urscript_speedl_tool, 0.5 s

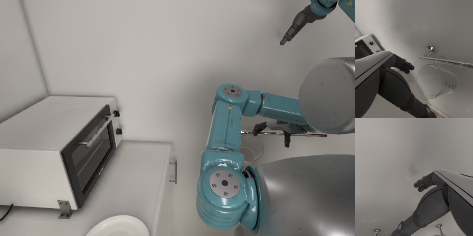R 386 76 780, -41 85 33, 52 -7 85, 96, tips 15 -12 123, 21 106 124, 4 106 125. L 370 433 687, 8 93 36, 80 15 -57, 96, tips 15 12 123, 21 -104 125, 4 -106 125. Camera 613, 0 45 89, 100 0 0

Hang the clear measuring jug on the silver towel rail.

halt
